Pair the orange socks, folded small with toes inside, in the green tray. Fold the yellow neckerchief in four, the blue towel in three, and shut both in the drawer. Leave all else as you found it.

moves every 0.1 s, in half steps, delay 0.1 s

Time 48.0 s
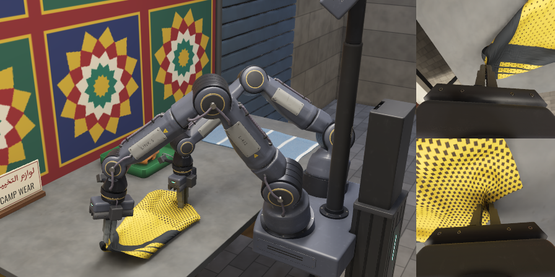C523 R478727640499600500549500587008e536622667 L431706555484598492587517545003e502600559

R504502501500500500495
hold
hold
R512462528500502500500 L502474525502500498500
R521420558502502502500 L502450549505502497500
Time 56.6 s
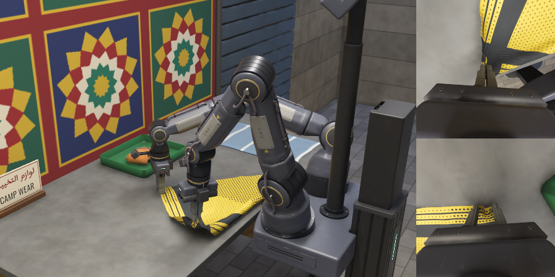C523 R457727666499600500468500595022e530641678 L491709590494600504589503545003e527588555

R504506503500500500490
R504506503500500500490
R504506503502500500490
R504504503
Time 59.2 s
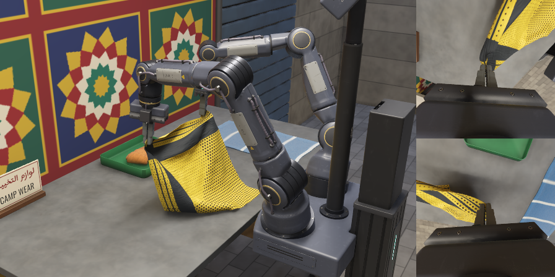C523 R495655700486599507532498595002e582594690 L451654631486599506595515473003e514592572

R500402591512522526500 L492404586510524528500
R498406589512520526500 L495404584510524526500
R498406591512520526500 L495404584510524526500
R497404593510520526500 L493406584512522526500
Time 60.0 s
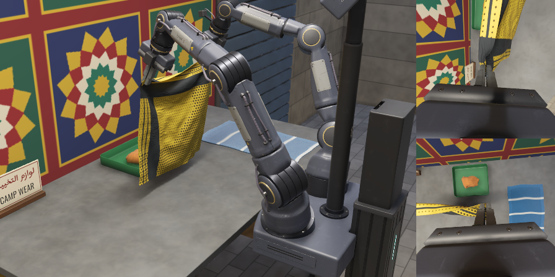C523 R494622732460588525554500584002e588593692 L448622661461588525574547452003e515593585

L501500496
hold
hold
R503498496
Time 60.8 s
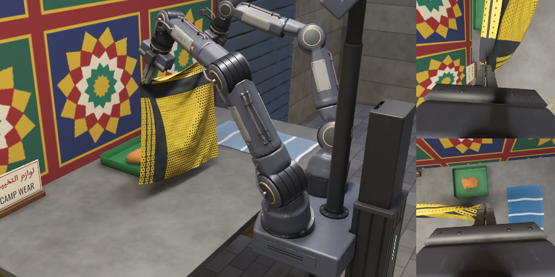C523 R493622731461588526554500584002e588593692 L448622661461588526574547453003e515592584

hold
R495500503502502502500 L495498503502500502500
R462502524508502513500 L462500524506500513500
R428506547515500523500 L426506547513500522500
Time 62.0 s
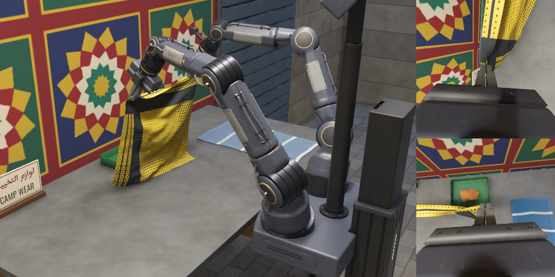C523 R485646737455584530554500584002e586595696 L439646666455585529571553454003e511594586

R570582454487500482500 L570582454489500482500
R570580454487500482500 L570582454489500482500
R570584454487500482500 L570584452487500482500
R570582454489500482500 L570582452487500482500
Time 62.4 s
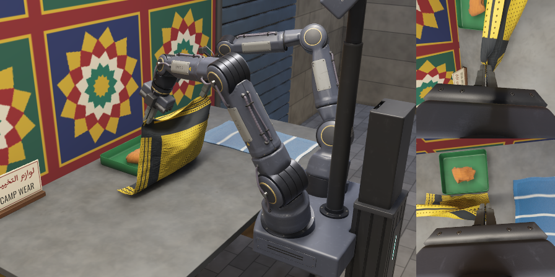C523 R497661729465591523554500584002e593593695 L452661658465591522576542451003e514592580

R570580454489500482500 L570580454489500482500
R570580454489500482500 L570582454489500482500
R572582455489500482500 L570582454489500482500
R572580453489500482500 L572580453489500482500
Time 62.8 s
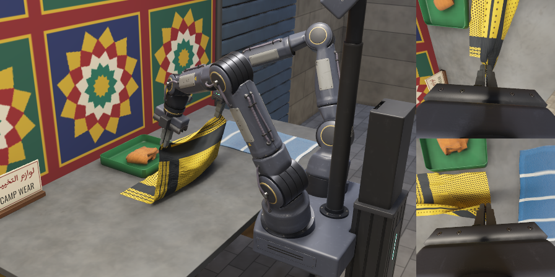C523 R514681719478597514554500584002e596592694 L468681648478597513581525448003e515591578

R573578451488500484500 L573576451490500484500
R572574453490500486500 L572572453490500486500
R574572453492502487500 L572572453492500487500
R575572451492502487500 L575572451492500487500
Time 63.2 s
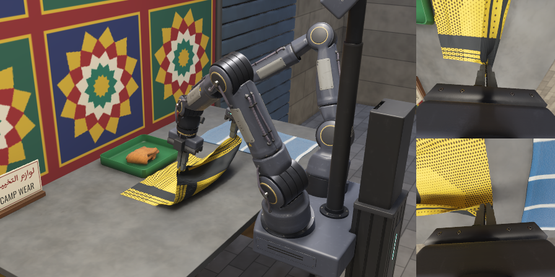C523 R529698709489599507554500584002e597592694 L483697638489599507583513446003e515591577

R575570451494500489500 L575572449492500489500
R575570451493500491500 L577570451494502489500
R575568451493500491500 L576568453494502489500
R572562453493500491500 L572562453493500491500
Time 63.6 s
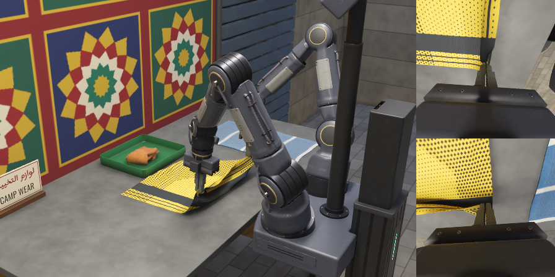C523 R543711700495600503554500584002e595593695 L497711629496600502584505445003e514592580

R568548456495500493500 L566550456
R561536459 L561536459498500498500
R559528461 L559528463
R554522464500500500510e495500495 L554522464500500498509
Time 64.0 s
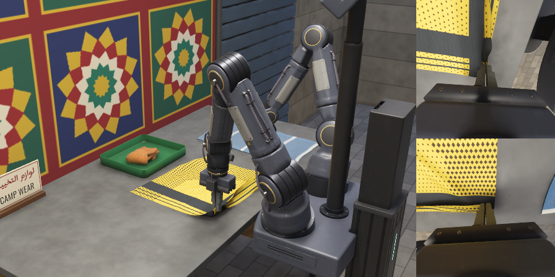C523 R556721691499600500554500584002e592593695 L510721620499600500584501446003e515592586

R536512479500500500509 L534512475
R518502491500500498521 L516502486500500500521
R509496497 L505498493
R506494499500500500530 L503496494500500500524
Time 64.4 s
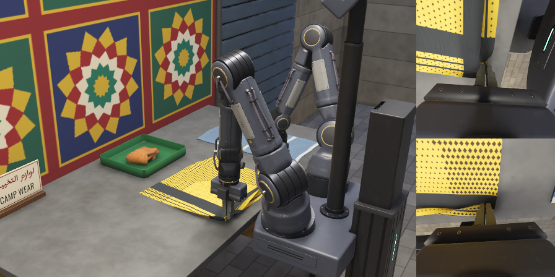C523 R563723687500600500554500584012e593593694 L517723616499600500584500446024e517592587

R506492501 L501490494
R504482503 L499480494
R496454512 L490454498
R487430518500496500500 L479432503
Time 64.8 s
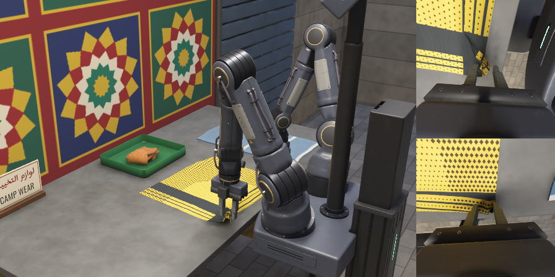C523 R563720688500600500554500584034e600591693 L516720615500600500584500446034e518590579

R478434521500482500500 L470436509
R472454524500468500503 L465454515498500500504
R465478529500452500500 L460476520
R463490531500442500505 L458490522500500500506
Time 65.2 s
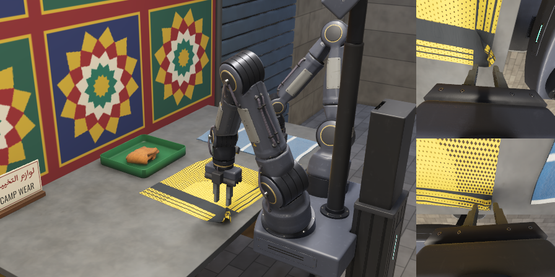C523 R557708694500600500534500594034e608589690 L508708618500600499584500446034e521589570

R463496531500436500500 L456496521
R461496530500434500503 L456496521500500500508
R461496530500434500500 L456496521
R461496530502436500500 L456496521
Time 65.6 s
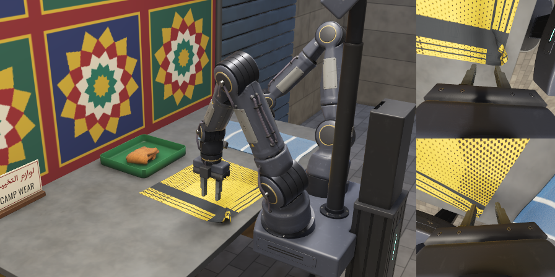C523 R550708700500600500494500600042e602592695 L500707622500600499584500446042e516590574

R463496531502436500500 L456496523
R461494530500434502504 L456496523502500500504
R463494531500436502500 L456496521
R463496529500436500500 L458494522
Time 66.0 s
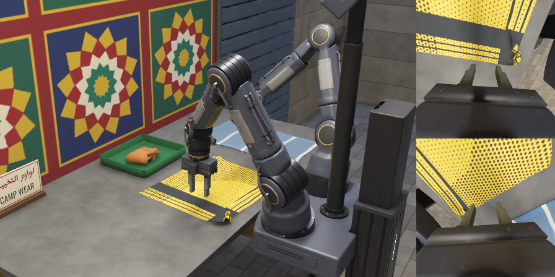C523 R540707707500600500445500583046e598595700 L489707628500600500584500446046e512593577

R461496530500434500500 L458494524
R465496527500442500500 L460496520e486512524
R479496517502462500500 L474498512
R493498505502486500503 L491498505500500502503
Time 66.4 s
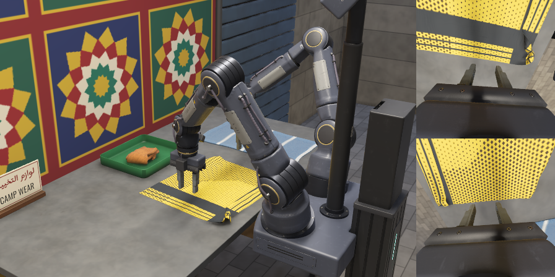C523 R533706713500600499418501557046e595599705 L482706632500600500584500446046e509595581

hold
R502498498500500502500
hold
hold
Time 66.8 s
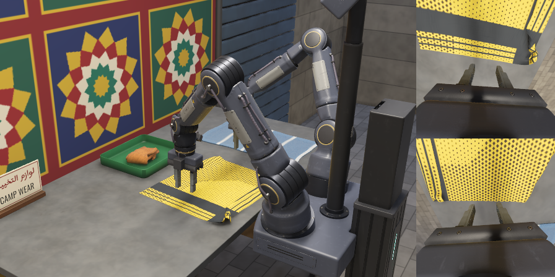C523 R533706713500600500416500554049e595599705 L481706632500600500584500446049e509595581

hold
R519526485500506500500 L510526502500506500500
R537552473500512498500 L517554507500512500500
R536566475500512498500 L515568506500512500500
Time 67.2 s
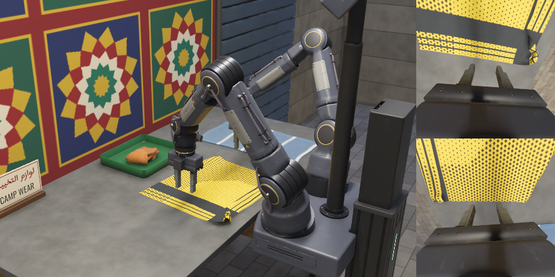C523 R537712710500600500418500558049e594599706 L483712633500600500582500442049e507597584

R525564484502508500500 L510566504
R514558490 L506558501500504500500
R505546495 L502546500
R502536498 L502534498
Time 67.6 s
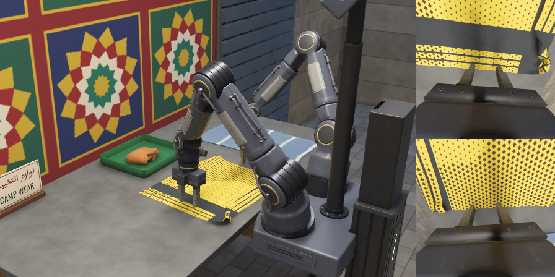C523 R540723708500600500420500560049e588603708 L484723634500600499579500439049e502602592

R502524498 L500524498
R502510498 L502510498
R502504498500500500497 L500504498
L500504498500500498497
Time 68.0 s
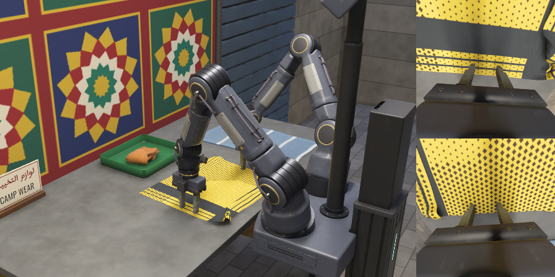C523 R540727708500600500420500560049e586604709 L484727634500600500579500439049e501603593

hold
hold
L502504498500500500496
L502504498500500500509
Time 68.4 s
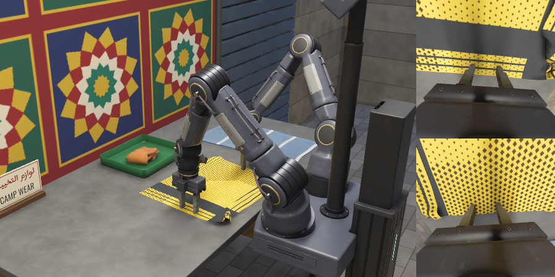C523 R540727708500600500420500560046e586605709 L484727634500600500579500439046e501603593

hold
hold
R502504500500500500492 L502504498500498500493
R500502500500498500490 L500502498500498500490
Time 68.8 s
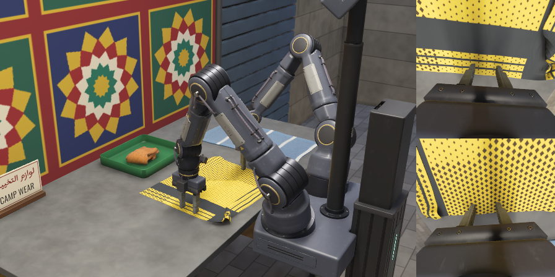C523 R540727708500600500420500560046e586605709 L484727634500600500579500439047e501603593

R500502500500498500490 L502502498500498500490
L502502498500498500490
L502502498500498500490
R502502498500498500490 L500502498500500500490
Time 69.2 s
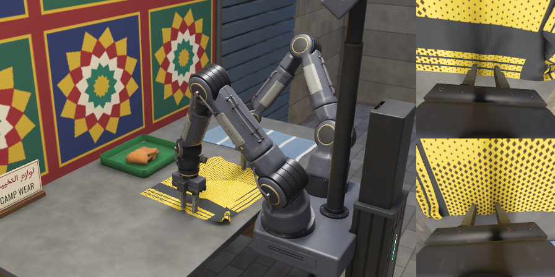C523 R540727708500600500420500560036e586605709 L484727634500600500580500440038e501603593

R502502498500498500490 L500502498500500500490
R502502500500498500490 L500502498500498500490
R502502500500498500490 L500502498500498500490
R502502500500500500490 L502502498500498500490
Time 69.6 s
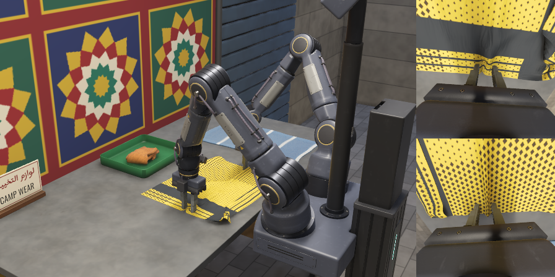C523 R540727708500600500419500559026e586605710 L484727634500600500581500441028e501603593

R502502500500500500500 L502502498500498500490
R502502500500500500490 L500502498500500500490
R502502498500500500492 L500502498500500500491
R502502498500500500494 L500502498500500500491
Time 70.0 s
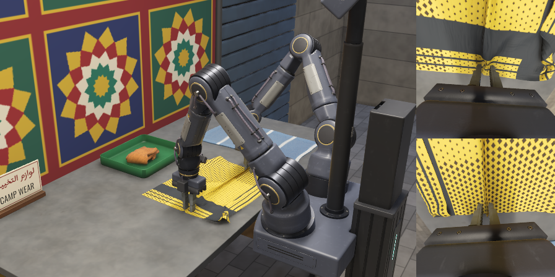C523 R540727708500600500419500559008e586605710 L484727634500600500581500441018e501603593

R502500498 L500500498500500500491
hold
R502500498500500500495 L500500498500500500495
hold
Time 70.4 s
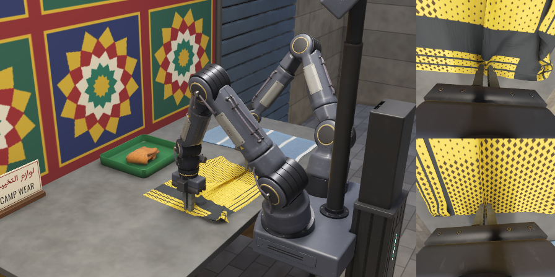C523 R540727708500600500419500559002e586605710 L484727634500600500581500441003e501603593

hold
hold
hold
R500464500500498500500 L509464493
R498426500 L518428489500498500500
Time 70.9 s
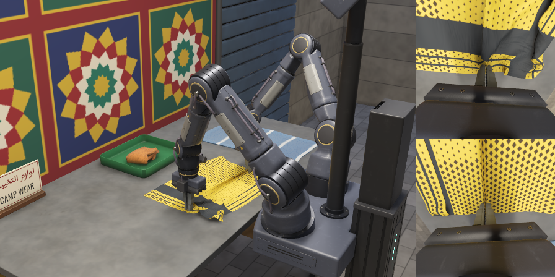C523 R539722709500600500419500558002e588603709 L485722633500600500581500441002e502602591

R498408498500498500500 L527408484500498500500
R503408494 L529406482
R516408488500498500500 L534408477498498500500
R532404479500498500500 L543406470500496500500
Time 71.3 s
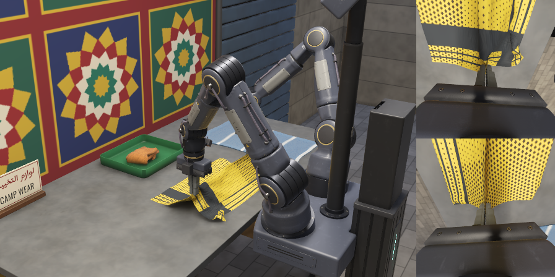C523 R541703707500600500418500557002e600595701 L491703629500600500582500443002e513592578

R547402469500498500500 L552402466
R556400464500496500500 L555400462500498500500
R556402464 L555402462498498498500
R554408466500496498500 L552408464498496498500
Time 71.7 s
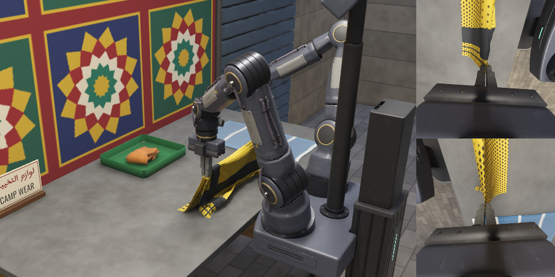C523 R553681700499600501417499556002e619588685 L503681622500600500583500444002e528587559

R543428472 L541428472
R525456484 L525456484500498500500
R493506505 L493506503
R464550525 L464550523
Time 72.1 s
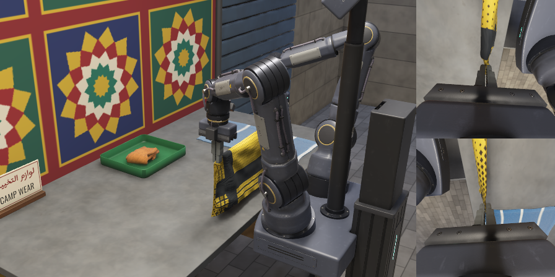C523 R557675697500600501416500555002e626587678 L506675619500600501584501446002e534587552

R443572540 L441572539
R432572544 L432572544
R430568546 L432570544
R430568546 L430568544
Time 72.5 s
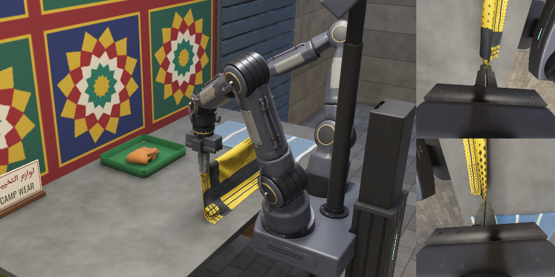C523 R543690706501600500416501555002e609591694 L493690628501600500584499446002e521589569

R430566546 L430566544
R430564546 L430564544
R430560546 L430560546
R430556544 L430556546
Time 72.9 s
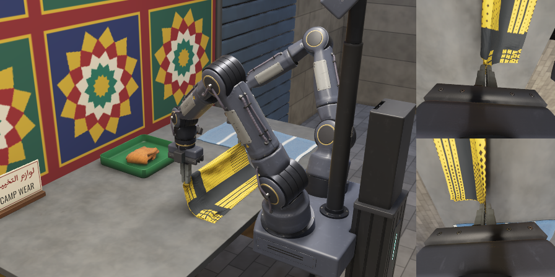C523 R526705717501600500416501555002e591600706 L476705639501600500584499446002e507596584

R432554544 L430554544
R432554544 L430554544
R437550541500498502500 L437552541
R442548535 L443548538
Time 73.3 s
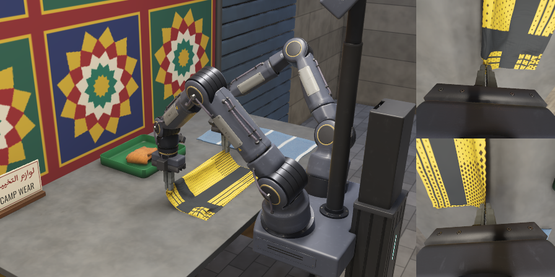C523 R512717726501600499416501554002e577612714 L462717648501600500584499446002e496608595

R457542530 L455540527
R469534519502500502510 L469532519500500500510
R482516511 L484518510
R491502505502500500523 L493504505502500502522
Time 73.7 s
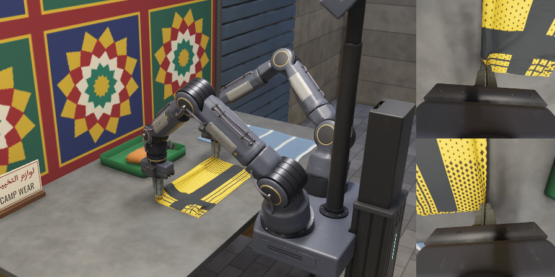C523 R506723730500600500416500554011e570620716 L456723651501600499584499446002e491616601

R496494501 L495496503502500502500
R498494502500500500511 L496494501500500500533
R498490502 L498490502
R498480502 L498480502
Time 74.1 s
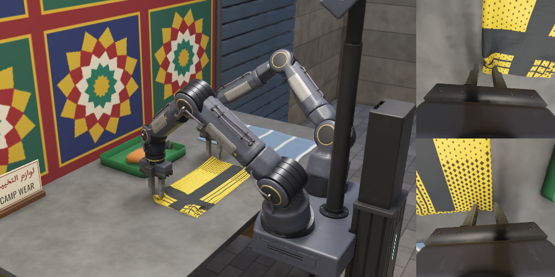C523 R505722731500600500416500554036e570620716 L455722652501600500584499446035e491616601

R498450498 L504450499
R499424494500494500500 L513424496500494500500
R491430478500478500500 L542430492500480500500e543450487
R481454465500460500500 L571452489500464500500
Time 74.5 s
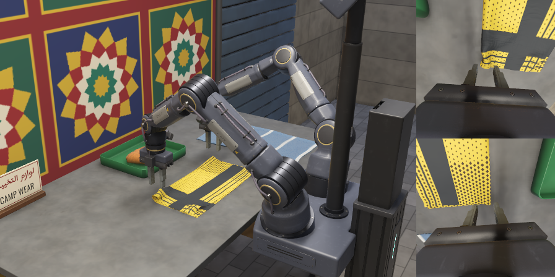C523 R503709728500600500411500545036e572615714 L460709652500600500589500454035e496609598

R473476455500446500500e490506498 L593472489500452500500
R469486451500438500500 L603480486500446500500
R466490448500436500500 L609484487500444500500
R468488448500438500500 L605486488500442500503
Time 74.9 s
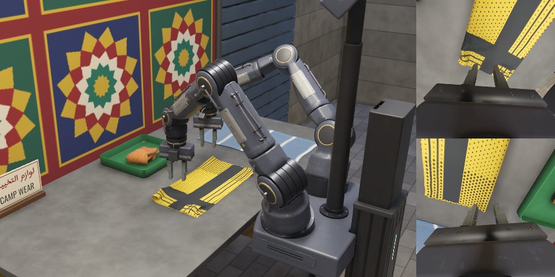C523 R498706719500600500400500508036e569617713 L479705650500600500599500486035e509598595

R468494444500438502500 L602492498500440500500
R471498443500438502505 L598498510498438498506
R471506439500438500500 L591506525498436498500
R473508439500440500509 L586512534500434500503
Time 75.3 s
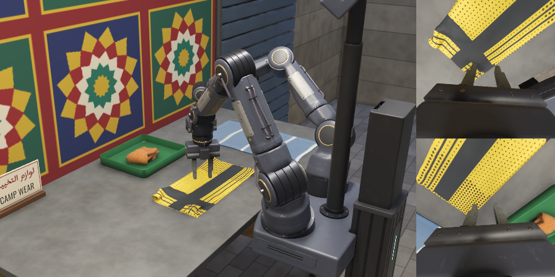C523 R491706708500600500407500463036e564619711 L499705652500600500595500531041e521593598

R474512435500438500500 L583516540500432500500
R476512435500438500508 L582516542500432500503
R474514433500438500500 L582516543500430500500
R477510440500444502500 L577514541500436500500
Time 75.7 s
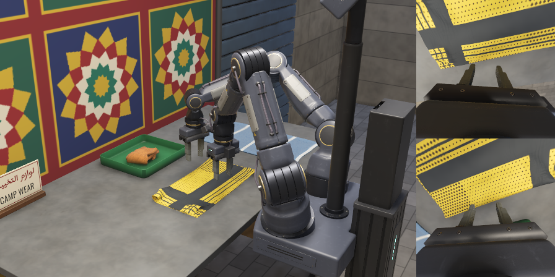C523 R485709694500600500433500426048e557623708 L517708660500600500569500573047e533593608

R484506461500464502500 L549508526502458500500
R496502485 L519502509
hold
hold
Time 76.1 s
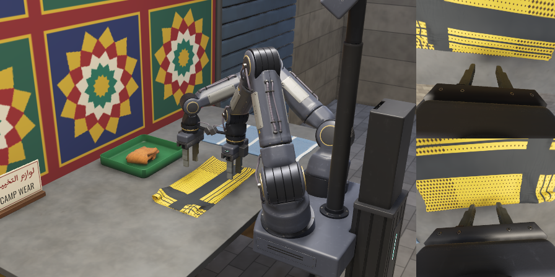C523 R483710689500600500446500416048e555624707 L523710664500600500554500584047e538594612

hold
hold
R500498500 L501498496
hold
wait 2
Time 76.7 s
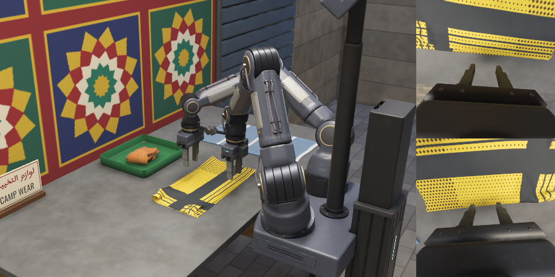C523 R483710689500600500446500416048e555624707 L523709664500600500554500584047e538594612

R491526503 L496528499500502500500
R483554505 L492556499500504500500
R481568507500498498500 L490568498498504498500
R483562505 L494562499500504500500
